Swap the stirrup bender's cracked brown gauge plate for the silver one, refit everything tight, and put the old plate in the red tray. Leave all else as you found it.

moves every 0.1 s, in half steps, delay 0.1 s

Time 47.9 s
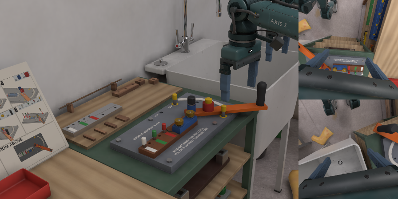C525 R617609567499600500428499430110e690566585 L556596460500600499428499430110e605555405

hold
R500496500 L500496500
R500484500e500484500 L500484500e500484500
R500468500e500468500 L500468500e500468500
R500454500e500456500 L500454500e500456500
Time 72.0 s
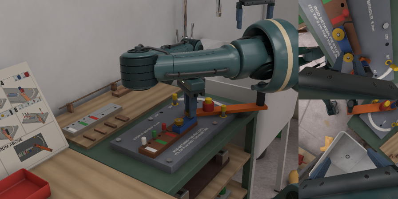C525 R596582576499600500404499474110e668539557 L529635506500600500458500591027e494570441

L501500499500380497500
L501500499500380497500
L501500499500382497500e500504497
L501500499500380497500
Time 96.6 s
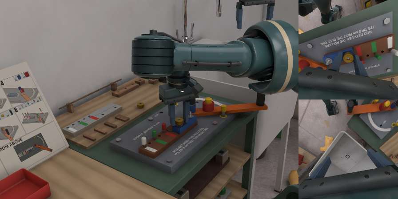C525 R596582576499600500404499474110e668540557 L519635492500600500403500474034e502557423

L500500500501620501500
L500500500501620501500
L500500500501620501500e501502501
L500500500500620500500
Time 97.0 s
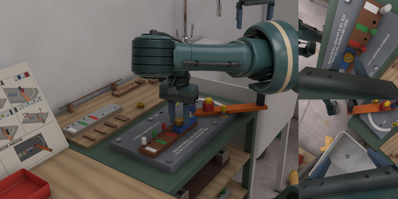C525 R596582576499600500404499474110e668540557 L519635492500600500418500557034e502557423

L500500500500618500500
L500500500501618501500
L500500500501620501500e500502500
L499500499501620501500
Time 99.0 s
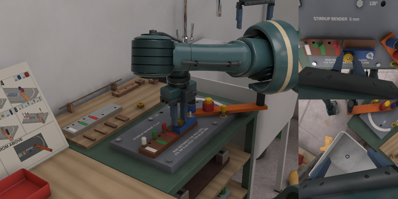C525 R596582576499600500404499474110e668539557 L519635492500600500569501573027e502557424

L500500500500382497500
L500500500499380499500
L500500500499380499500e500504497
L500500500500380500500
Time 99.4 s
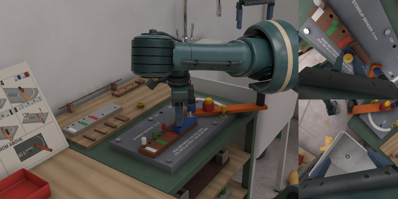C525 R596582576499600500404499474110e668539557 L519635492500600500490500599027e501557424

L501500499500380497500
L501500499500382497500
L501500499499382499500e499504496
L501500499499380499500
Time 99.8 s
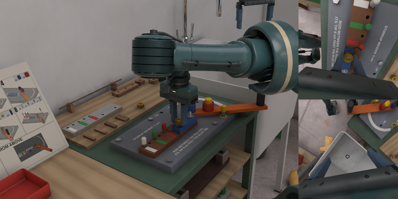C525 R596582576499600500404499474110e668540557 L519635492500600500417500556027e502557423

L501500499499380499500
L501500499500382497500
L501500499500380497500
L501500499500380497500e500504497
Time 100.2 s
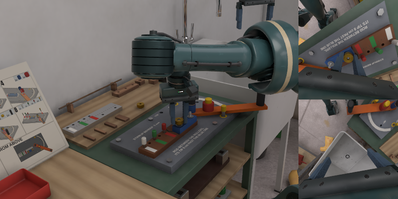C525 R596582576499600500404499474110e668540557 L519635492499600500404499473027e502557423

L501500499500380497500
L501500499500382497500
L501500499501382496500
L501500499501380496500
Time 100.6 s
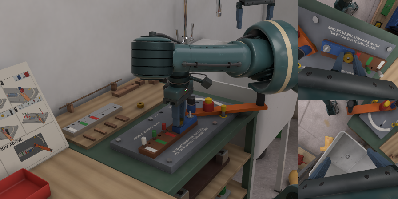C525 R596582576499600500404499474110e668539557 L519635492499600500459499409027e501558423

L501500499500380497500e500504494
L501500499501380499500
L501500499501388499500
L501500499501430499500
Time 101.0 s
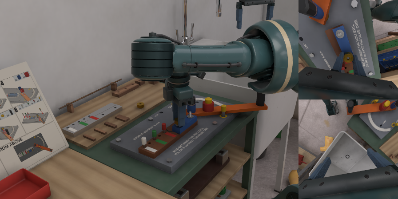C525 R595582576499600500404499474110e668539557 L519635492499600500543500410027e501558423

L501500499501472499500
hold
hold
L501500499500502500510
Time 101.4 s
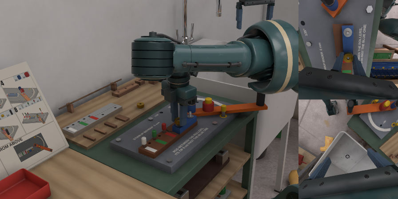C525 R596582576499600500404499474110e668539557 L519635492499600500562500422027e502558423

L501500499500502500507
hold
hold
L500500503500508500500
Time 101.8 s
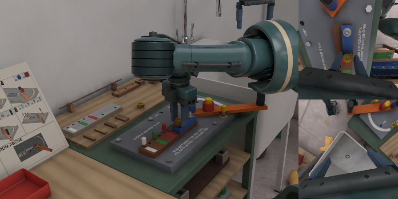C525 R596582576499600500404499474110e668539557 L519635492499600500561500421034e502558423

L499500501500548500500
L500500500500592500500
L500500500500614500500
L500500500500618500500e500502497
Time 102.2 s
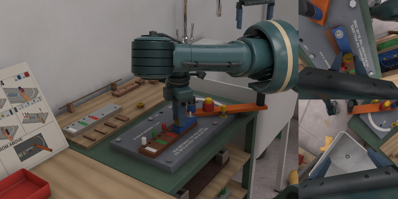C525 R596582576499600500404499474110e668539557 L519635492500600500522500402034e502557423

L500500500501620501500
L500498500501620501500
L500500500500620500500
L500500500500618500500e500504500
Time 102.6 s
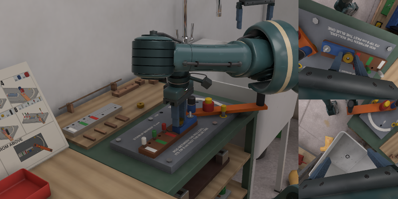C525 R596582576499600500404499474110e668540557 L519635492500600500439500421034e502557423

L500500500500618500500
L500500500501620501500
L500500500501620501500
L500500500501620501500
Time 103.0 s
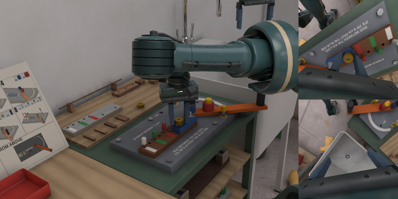C525 R596582576499600500404499474110e668540557 L519635492500600500400500496034e502557423

L500500500499620501500e497504503
L500500500499620501500
L500500500501620501500
L500500500501620501500
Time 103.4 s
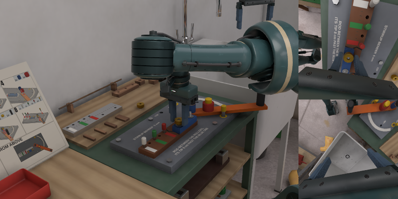C525 R595582576499600500404499474110e668540557 L519635492500600500433500574034e502557423

L500500500500618500500e499502501
L500500500500618500500
L500500500501618501500
L500500500501620501500e500502500
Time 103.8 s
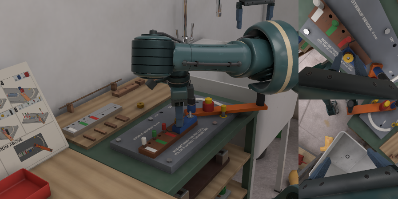C525 R595582576499600500404499474110e668540557 L519635492500600500513500599034e502557423

L500500500501620501500
L500500500501620501500
L500500500500618500500
L500500500499612501500
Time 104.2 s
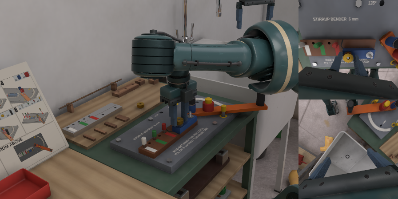C525 R595582576499600500404499474110e668540557 L519635492500600500584500554034e502557423

L500500500500572500500e499508499
L500500500500528500466
hold
hold
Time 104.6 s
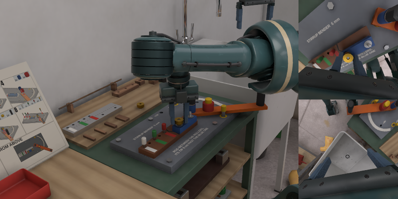C525 R596582576499600500404499474110e668539557 L519635492500600499599500513028e501557423

hold
L500500500500492500500
L500500500500450500500
L500500500500406500500
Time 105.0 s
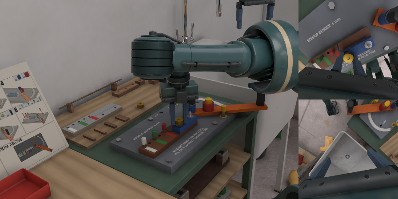C525 R596582576499600500404499474110e668539557 L519635492500600499598500520027e501557423

L500500500500386500500
L500500500500382500500
L500500500501380499500
L500500500500380497500
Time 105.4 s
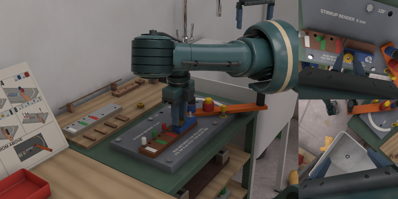C525 R596582576499600500404499474110e668539557 L519635492500600500552501585027e502557424

L500500500500380497500e501504499
L500500500501380499500
L500500500500382500500
L500500500499382499500
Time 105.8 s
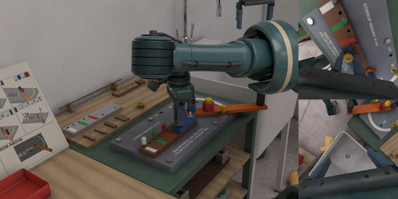C525 R596582576499600500404499474110e668540557 L519635492500600500468500595027e502557423

L500500500500380497500e501504496
L501500499500380497500
L501500499499380499500
L501500499499380499500
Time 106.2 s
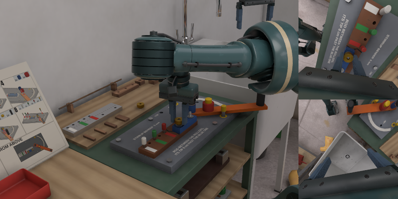C525 R596582576499600500404499474110e668540557 L519635492500600500407500537027e502557423

L501500499500380497500
L501500499500380497500e500504497
L501500499500380497500
L501500499500380497500
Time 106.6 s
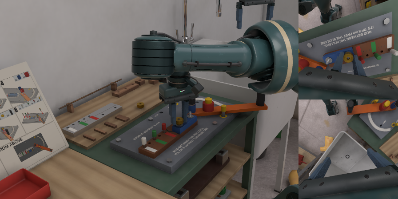C525 R595582576499600500404499474110e668539557 L519635492499600500412499452027e502557423

L501500499500380497500
L501500499500380497500
L501500499500380497500
L501500499501382496500e503504494
